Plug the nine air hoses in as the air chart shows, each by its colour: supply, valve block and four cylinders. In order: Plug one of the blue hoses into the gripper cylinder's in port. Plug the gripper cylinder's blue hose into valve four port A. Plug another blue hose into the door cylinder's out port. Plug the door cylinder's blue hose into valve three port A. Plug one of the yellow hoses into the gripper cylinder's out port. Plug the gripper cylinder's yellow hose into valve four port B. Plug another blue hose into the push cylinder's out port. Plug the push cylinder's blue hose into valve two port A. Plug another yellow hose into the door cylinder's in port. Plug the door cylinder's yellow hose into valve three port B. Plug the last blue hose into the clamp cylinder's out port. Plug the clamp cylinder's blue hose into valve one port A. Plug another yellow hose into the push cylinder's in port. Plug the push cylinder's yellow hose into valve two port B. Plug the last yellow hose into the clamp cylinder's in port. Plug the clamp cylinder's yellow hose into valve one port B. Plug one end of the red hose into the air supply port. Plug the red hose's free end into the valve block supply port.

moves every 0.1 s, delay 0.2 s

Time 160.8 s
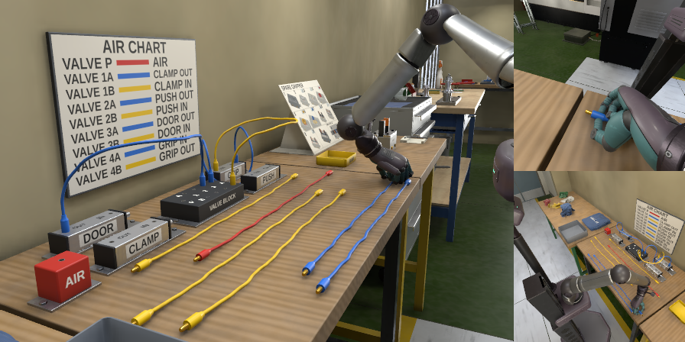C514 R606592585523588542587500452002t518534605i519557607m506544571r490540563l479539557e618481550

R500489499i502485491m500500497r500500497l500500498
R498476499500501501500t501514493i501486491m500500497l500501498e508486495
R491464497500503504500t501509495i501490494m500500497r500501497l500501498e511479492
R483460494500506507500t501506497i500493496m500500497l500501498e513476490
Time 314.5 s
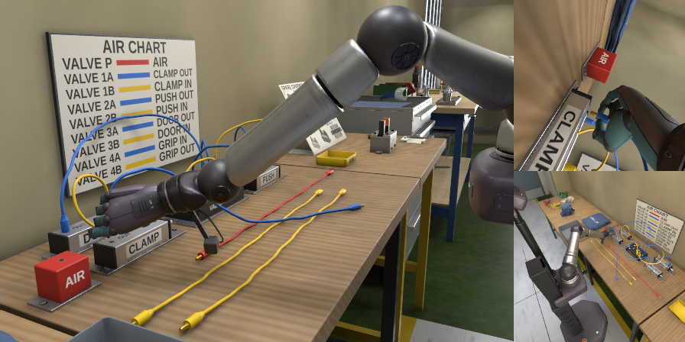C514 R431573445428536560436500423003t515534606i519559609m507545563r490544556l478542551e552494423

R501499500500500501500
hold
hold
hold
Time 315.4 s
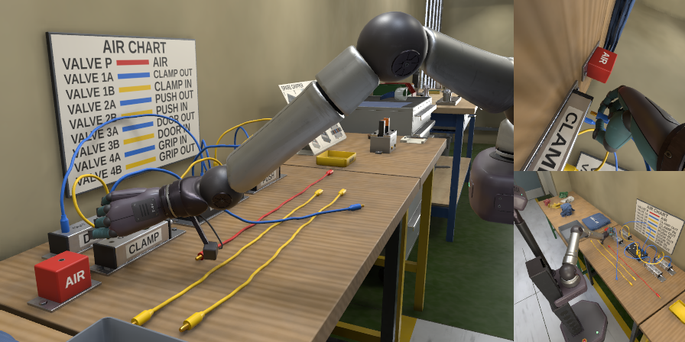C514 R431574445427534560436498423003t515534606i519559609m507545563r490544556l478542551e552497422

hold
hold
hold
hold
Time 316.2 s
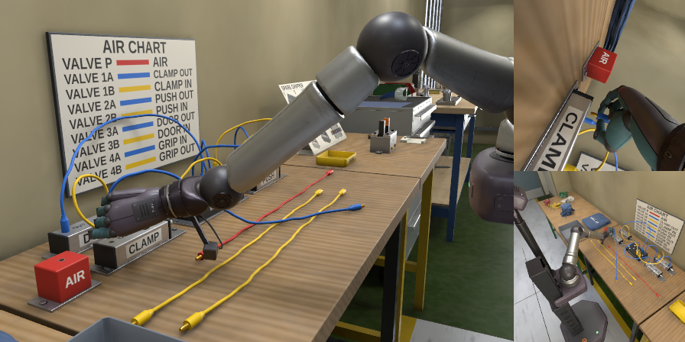C514 R431574445427534560436498423002t514534605i519559609m507545563r490544556l478542551e552497422

hold
hold
hold
hold
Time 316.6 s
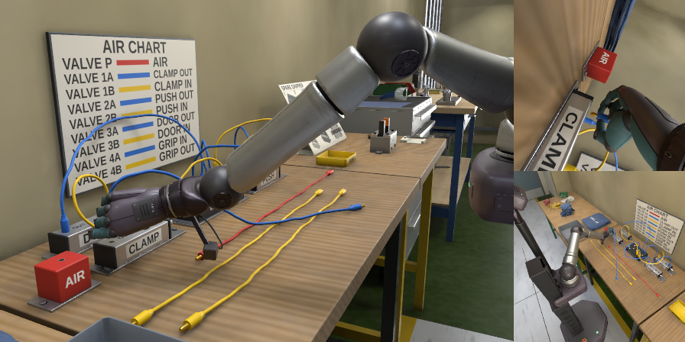C514 R431574445427534560436498423002t513534605i519559609m507545563r490544556l478542551e552497422

hold
R502499500499500501500
R502499500496500503500
R503500500493500505500
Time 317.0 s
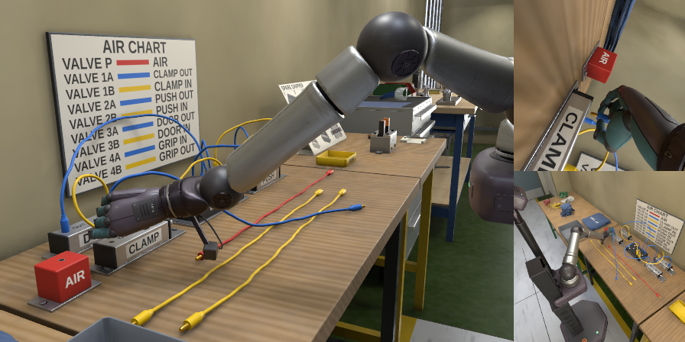C514 R431574445427534560436498423002t513534605i519559609m507545563r490544556l478542551e552497422

R503502500
R502504501
R502503501499500501500
R501502501
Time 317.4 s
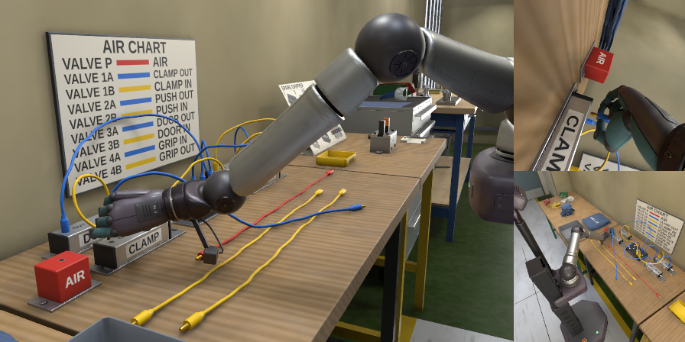C514 R432574444426534557436490423002t513535605i519559609m507545563r490544556l478542551e551497423

R501502500
R501502500
R502502500
R502503500t503509496i502489494r500499500
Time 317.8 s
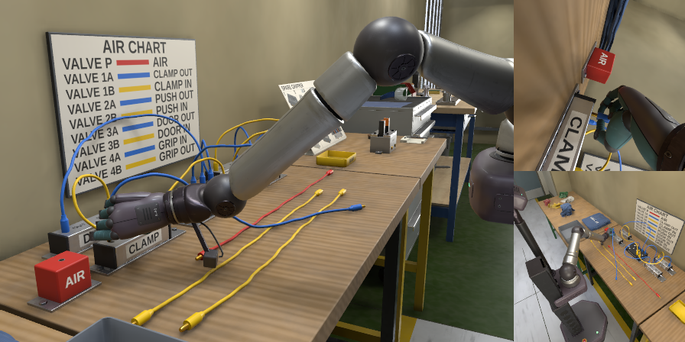C514 R432576445425534557436489424002t513535605i519559609m507545563r490544556l478542551e551498423

R502505500t503510495i502488493
R501499500500500500500t504512493i502486491
R502499501t507513494i502484490
hold
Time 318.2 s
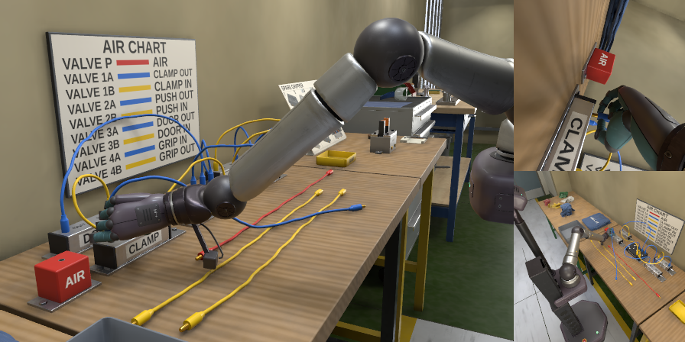C514 R432576444425534557437489423001t512535605i520559609m507545563r490543556l478542551e551499423

hold
hold
hold
hold
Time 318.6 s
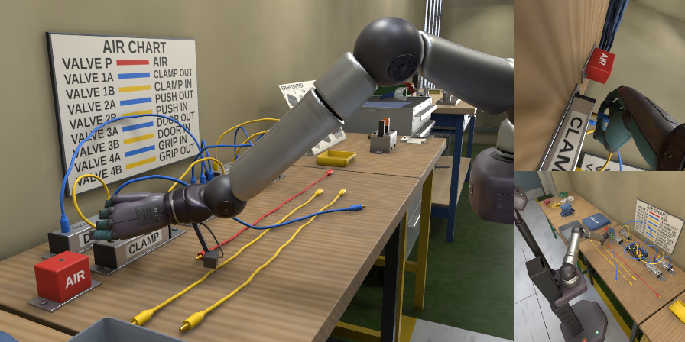C514 R432576445425534557436489424001t514535605i518558608m507545563r490543556l478542551e551498423

Rt505516492i504482489
hold
R502498500
R503495499
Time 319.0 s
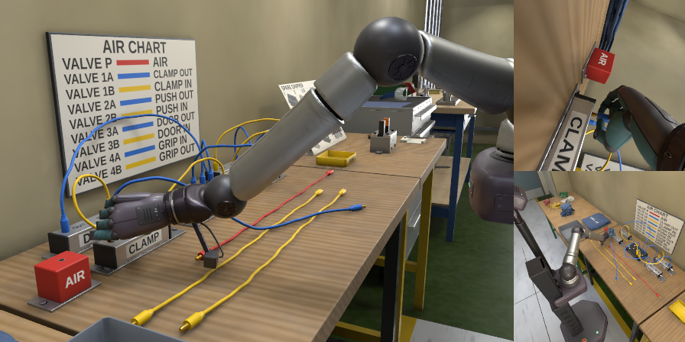C514 R432576445425534557436489424001t514535605i518558609m507545563r490543556l478542551e551498423

R503493499t505515492i504483489
R503491500t505511495i503487492m500501499
Rt504507498i502491495r500501499
R501496501
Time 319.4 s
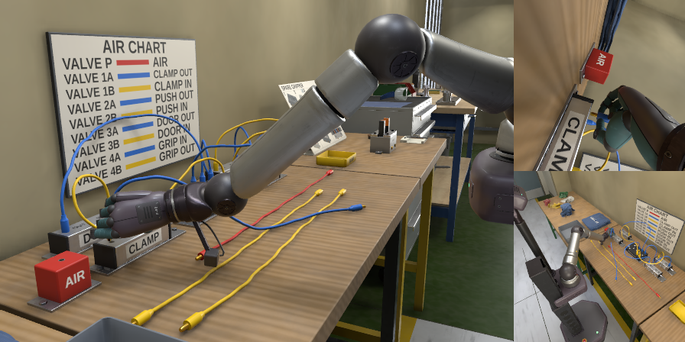C514 R432574444425534557437489424002t515535605i518558609m507545563r490543556l478542551e551497422

Rt502507497
R501498500
hold
hold
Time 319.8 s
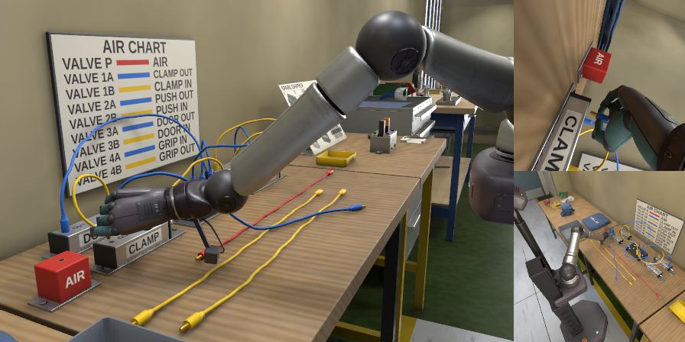C514 R432573444425534557436489424003t516534606i519559609m507546562r490544556l478542551e552496423

hold
R501499501503500497500
R500500501507500494500
R499501501508500494500
R500502501
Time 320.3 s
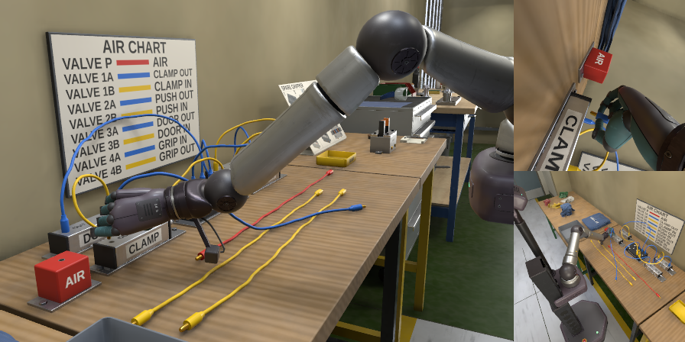C514 R432574444426534558436492423003t516534606i519559609m507546562r490544556l478542551e552496422

R501503501
R501502500
R501502500
R501502500
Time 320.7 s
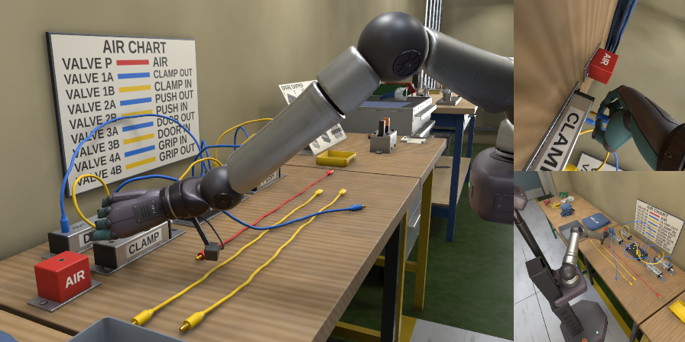C514 R432575445428534560436499423003t516534606i519559609m507546562r490544556l478542551e552497421

R502502500
R502502501
R502504501m500499501r500499500
R502506500t502510495i502488493
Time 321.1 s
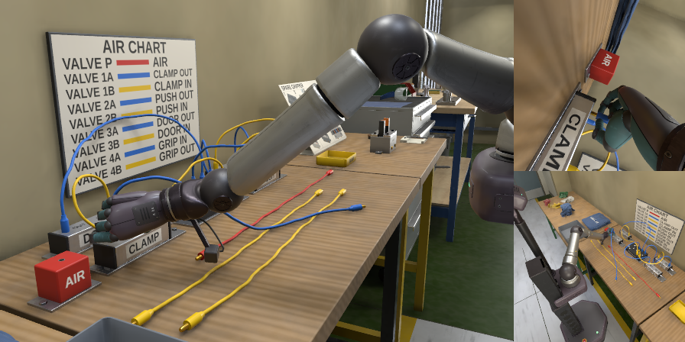C514 R432575444427534560436499423003t516534606i519559609m507546562r490544556l478542551e552497421

R501499500t502512495i502486492
R501497501t503512494
hold
Rt503513494
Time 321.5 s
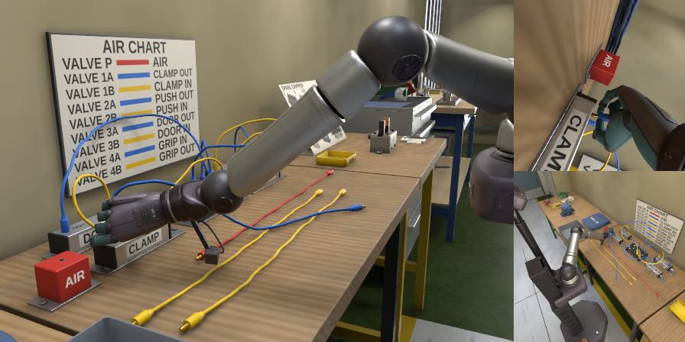C514 R432576444427534560436499423002t515534606i524557608m507545563r490543556l478542551e552498421

R502499501
hold
Rt504512494i496489494
hold
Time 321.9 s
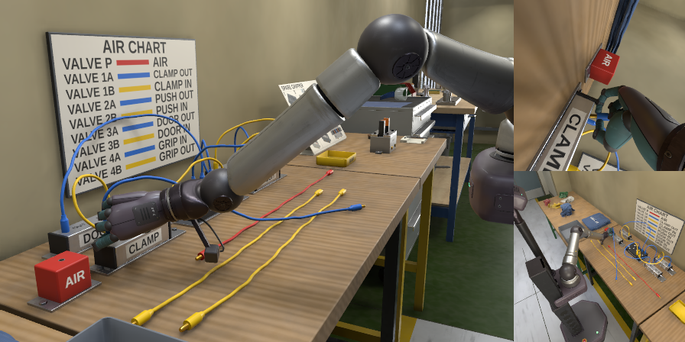C514 R432575445428534560436499423001t515534606i525556608m507545563r490543556l478542551e552497421

Rt504509496i496492495m500501499
Rt504510495i497490494
Rt503508496i497491495
hold
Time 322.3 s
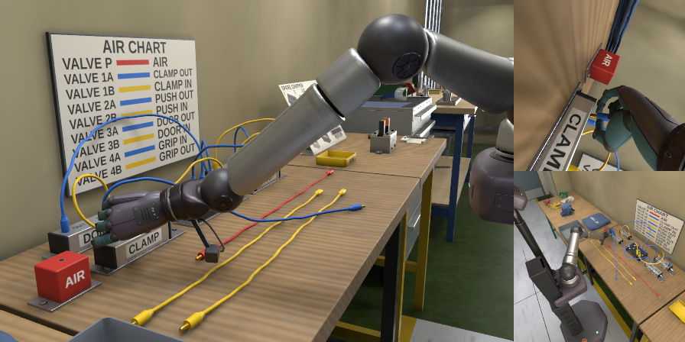C514 R432576444428534560436499423002t515534606i522557609m507545562r490543556l478542551e552497421

Rm500499501
hold
hold
hold
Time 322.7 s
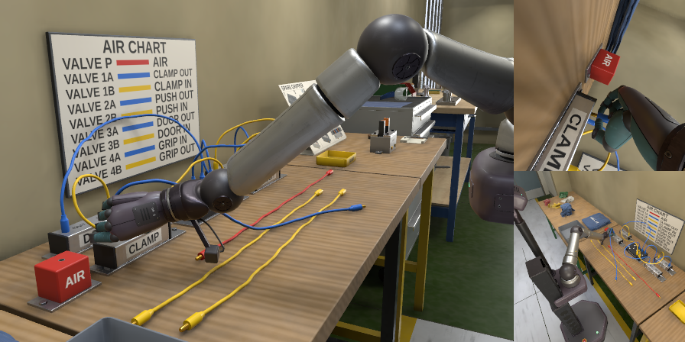C514 R432576444428534560436499423003t517534606i518558609m507545562r490543556l478542551e552497421

hold
hold
R502496500
R503494500
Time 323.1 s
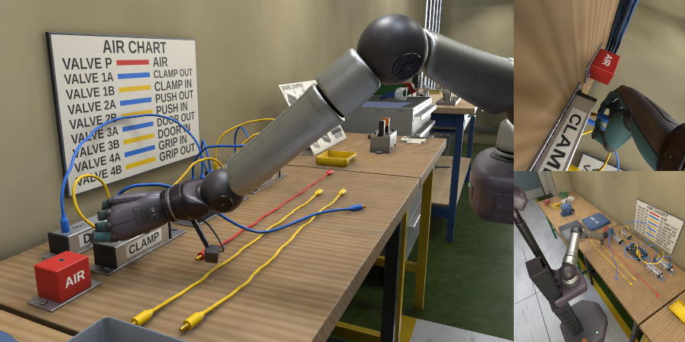C514 R432576444428534560436499423003t517534606i518558609m507545563r490543556l478542551e552497421

R503492500
R503492500
hold
hold
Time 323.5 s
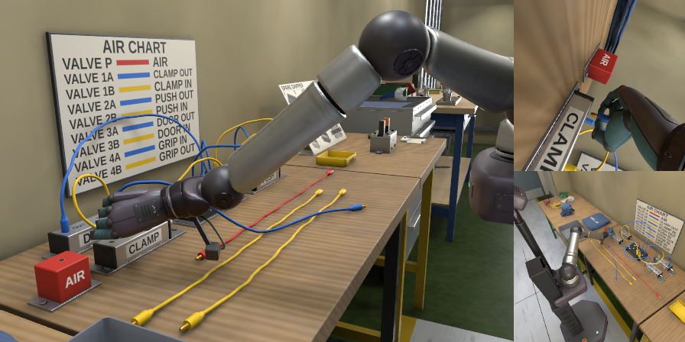C514 R432574444427534560436499423003t517534606i518558609m507545563r490543556l478542551e552496421

hold
R501499501
hold
hold
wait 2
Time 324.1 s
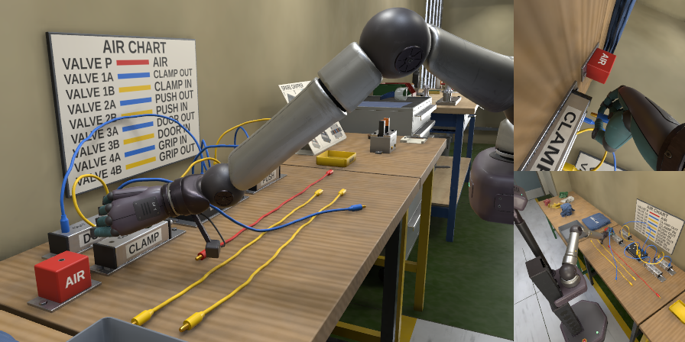C514 R432573444428534560436499423003t517534606i518558609m507545563r490543556l478542551e553495421

hold
R501499500499500500500
R500500501496500503500
R499502501493500505500
R500504501494500505500
R500504500
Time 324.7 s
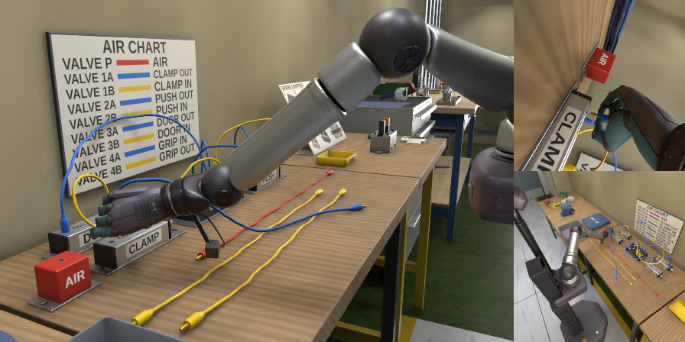C514 R432573444427534559436498423003t517534606i518558609m507545563r490543556l478542551e552495421

R501504500
hold
R502502501
R501501501
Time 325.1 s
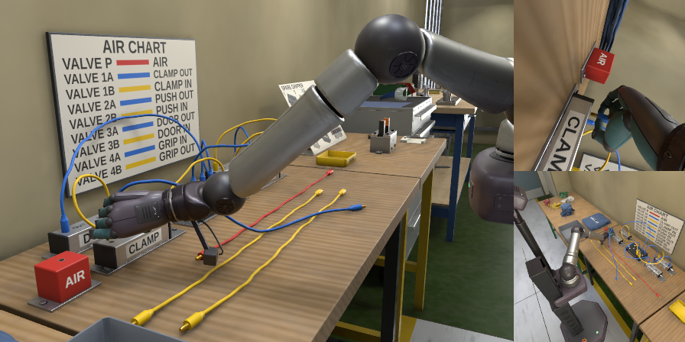C514 R432575444426534558436491423003t517534606i518558609m507545563r490543556l478542551e551498423

R501502501
R501503501
R502504501t502511495i502488493
R501499501t503512494i503487492
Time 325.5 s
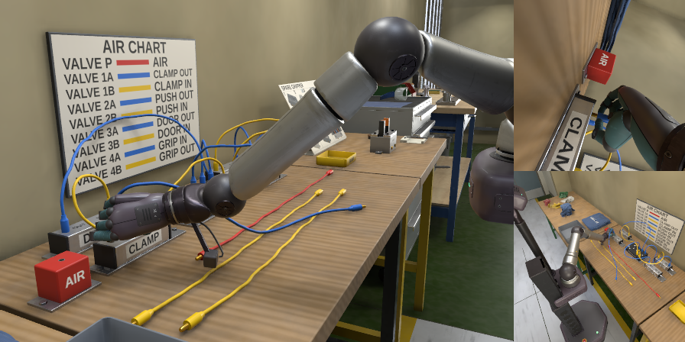C514 R432576444426534558436491423002t516534606i518558609m507545563r490543556l478542551e551498423

Rt503513494i503486492
hold
hold
hold
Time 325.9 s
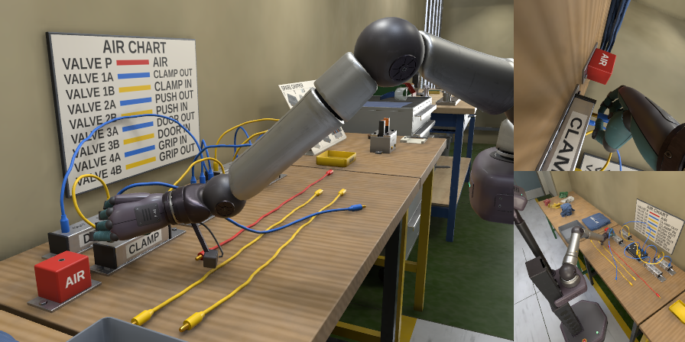C514 R431576444426534558436491423002t516534606i518558609m507545563r490543556l478542551e551498423

hold
Rt503514493i503485491
Rt503516492i503484490
Rt504518490i504482488
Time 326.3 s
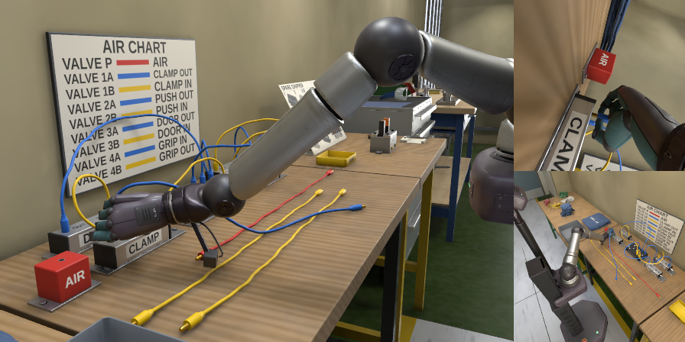C514 R431576444426534558436491423002t516534606i518558609m507545563r490543556l478542551e551498423

R502497501
R503494501
R503492500t503517491
R503492500t502513494i503486492
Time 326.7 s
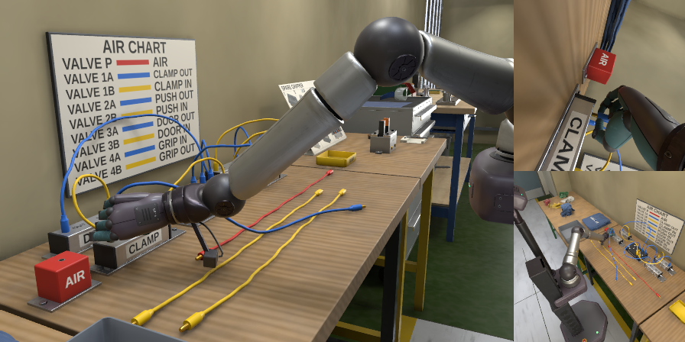C514 R431576444426534558436491423002t516535606i518558609m507545563r490543556l478542551e551498423

Rt502508497i502490495m500501499r500501499l500500499
R502497501
hold
hold
